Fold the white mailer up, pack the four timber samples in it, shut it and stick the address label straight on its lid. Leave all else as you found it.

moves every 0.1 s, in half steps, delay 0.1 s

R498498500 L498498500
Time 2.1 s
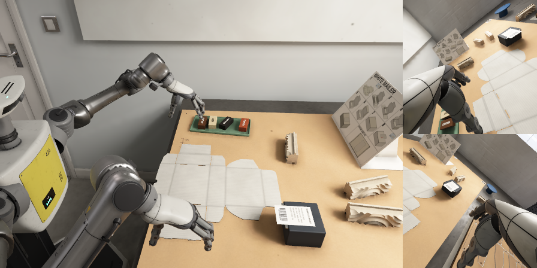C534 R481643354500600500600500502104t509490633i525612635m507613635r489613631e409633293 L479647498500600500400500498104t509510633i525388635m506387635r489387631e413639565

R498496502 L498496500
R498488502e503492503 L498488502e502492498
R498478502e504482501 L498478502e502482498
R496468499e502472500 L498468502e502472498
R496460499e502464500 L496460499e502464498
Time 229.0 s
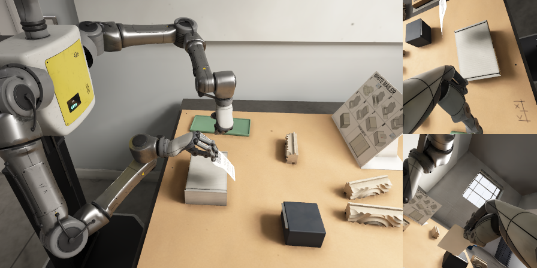C534 R502648442582556492556417495000t518545633i524557635m506558635r489551631e398670380 L508665499479579558473439574039t509510633i522454569m505456569r489459563e477583564

R467516579t495508497e497516560
R475538559500500498500t495508497e490510539
R485548532t495508497e489506513
R493544511500498500500t495508497e492502497
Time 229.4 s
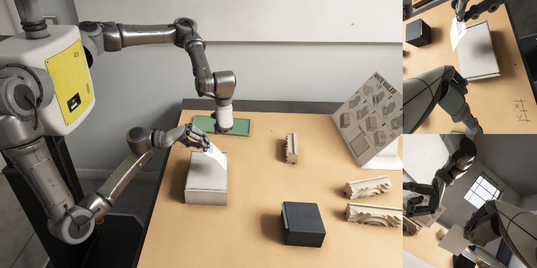C534 R497654455583555492555417495000t518545633i524557635m506558635r489551631e396673389 L509665499479579558473439574039t509510633i522454569m505456569r489459563e477583564

R498528498t495508497
Rt495508497
Rt495508497
Rt495508497
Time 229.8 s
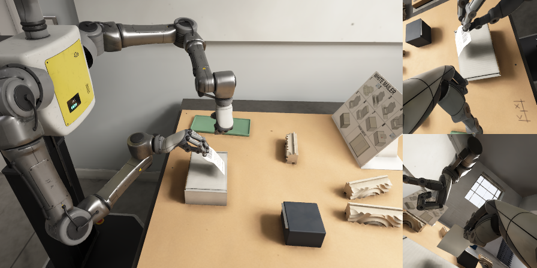C534 R497658455583556493556417495000t518545633i524557635m506558635r489551631e395673388 L509665499479579558473439574039t509510633i522454569m505456569r489459563e477583564

Rt495508497
Rt495508497i500493498
Rt495509497
R500498496t495509497
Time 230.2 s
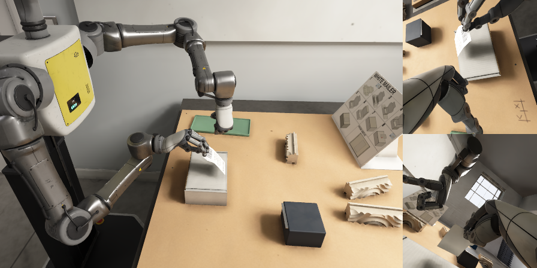C534 R497658455583556493556417495000t518545633i525556635m506558635r489551631e395673388 L509665499479579558473439574039t509510633i522454569m505456569r489459563e477583564

Rt495509496
Rt495510496r500499500
Rt495509496
Rt495510497
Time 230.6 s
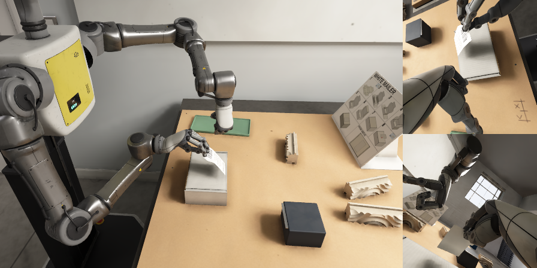C534 R497658455583556493556417495000t518545633i526556635m506558635r489551631e395673388 L509665499479579558473439574039t509510633i522454569m505456569r489459563e477583564

R494506499504502500500t495510497 L497498492500502500500
R488518499512506499500t495510497r500501500 L496498482502508500500
R488524499514508497500t495510496 L497498468504512500500
R492524499510506497500t495510496r501500500 L496498458506514501500
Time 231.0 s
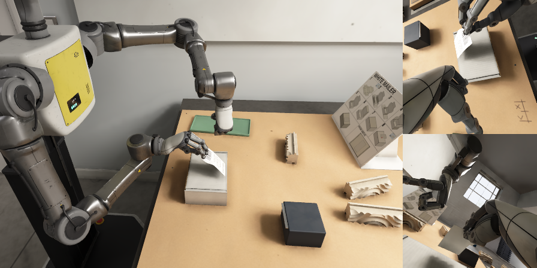C534 R495661455583555493555417488000t518545634i526556635m506558635r489551631e392674390 L508665496482578559476438575039t509510633i522454569m505456569r489459563e478584561

R490522499506502499500t495510496r500499500 L497500450506516501500
R484524499t495510496 L497502442504516502500
R476526500t495510496 L493506440504514500500
R472528501t495510496 L491512445502508500500
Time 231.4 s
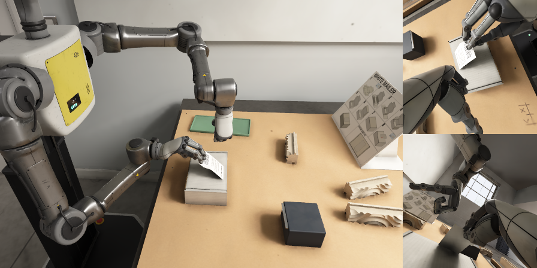C534 R492666455583555494554417485000t518545633i526556635m506558635r489550631e389674390 L508666485487576564485435574039t509510633i522454569m505456569r489459563e482586549

R472530503t495510496 L491516451500504500500
R476534502t495510496r500501500 L494516458500502500500
R480536502t495510496 L495514466
R484536501t495510496 L495510472e503508472
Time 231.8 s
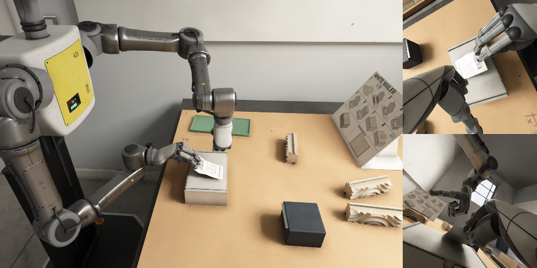C534 R488673455583555494554417485000t518545633i526556635m506558635r489551631e385675389 L507670476488575565487434574039t509510633i522454569m505456569r489459563e484589541

R488528501t495510496r500499500 L496506482e502502482
Rt495510497 L497502492
Rt495509497i498493497
R500500500t495510497
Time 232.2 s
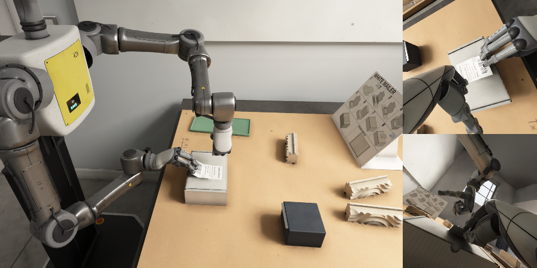C534 R486677455583555494554417486000t518545633i526556635m506558635r488552631e384675388 L507671473489575565487434574039t509510633i522454569m505456569r489459563e484589538

Rt495510496
Rt495510496
Rt495510496
Rt495510496r500498499
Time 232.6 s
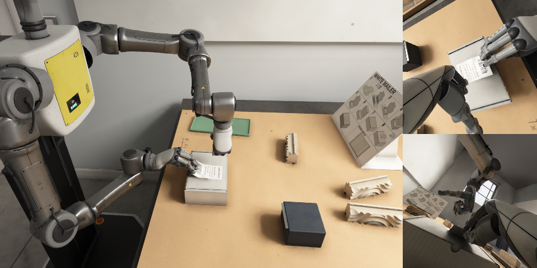C534 R486677455583555494554417486000t518545633i525556635m506558635r488552631e384675388 L507671473489575565487434574039t509510633i522454569m505456569r489459563e484589538

Rt495510497
Rt495510497
Rt495510497
Rt495510496
Rt495510496 L498500498
